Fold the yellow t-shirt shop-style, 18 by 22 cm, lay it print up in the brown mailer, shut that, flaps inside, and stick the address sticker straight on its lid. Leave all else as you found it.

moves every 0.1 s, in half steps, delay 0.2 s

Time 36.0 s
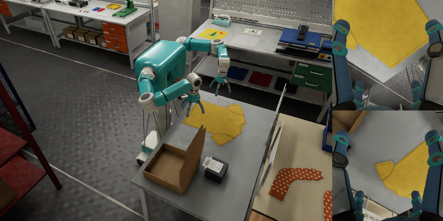C542 R534751533501600500548499588126t500427623i572500623m500572623r428500623e467721510 L587758592500600499452499412126t500573623i573500623m500427623r427500623e588714664

R498538501e502542499 L498536501e502540499
R498540501e501544497 L498540501e503544501
R498540501e502546499 L498542501e504546500
R498538501e502544499 L498538501e504542500
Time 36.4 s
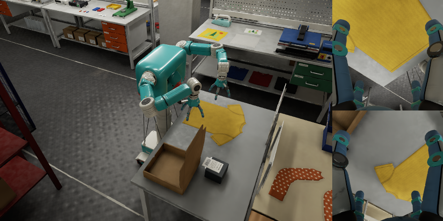C542 R534760533501600500548499588126t500427623i572500623m500572623r428500623e468730510 L587767592500600499452499412126t500573623i573500623m500427623r427500623e588723664

R498536501e502540499 L498534501e503538501
R496532502e502540499 L498532501e502538499
R496528502e504540498 L498528501e502538499
R498520501e504530498 L498520501e502528499
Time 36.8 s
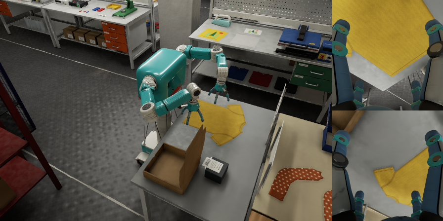C542 R534769533501600500548499588126t500427623i572500623m500572623r428500623e468739510 L587776592500600499452499412126t500573623i573500623m500427623r427500623e589732664

R498510501e502516499 L498510501e502516504
hold
hold
hold
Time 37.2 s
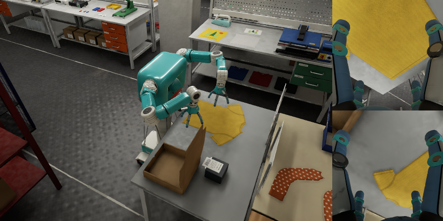C542 R534773533501600500548499588126t500427623i572500623m500572623r428500623e468744509 L587780592500600499452499412126t500573623i573500623m500427623r427500623e589736664

L498500501
R498500501
hold
Li504500498r496500498
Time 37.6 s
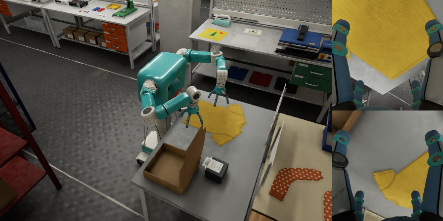C542 R534773533501600500548499588126t500427623i572500623m500572623r428500623e468743509 L587780592500600499452499412126t500573623i573500623m500427623r427500623e589736664

Li511500494r489500494
Li516500491r484500491
Li519500488r481500488
hold
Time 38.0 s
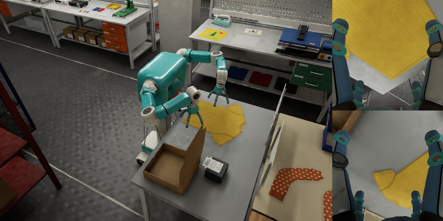C542 R534773533501600500548499588126t500427623i572500623m500572623r428500623e468744509 L587780592500600499452499412126t500573623i579500620m500427623r421500620e589736664

Li508500494r492500494
Li504500497r496500497
hold
hold
